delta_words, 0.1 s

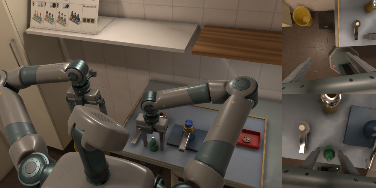R -20 932 793, 0 100 0, 93 0 -38, 68. L -285 790 831, 0 100 0, 96 0 -29, 128. Camera 965, -5 62 78, 100 8 0

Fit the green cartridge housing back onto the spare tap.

R right 0 tipaway 0 close 40 L right 0 tipaway 0
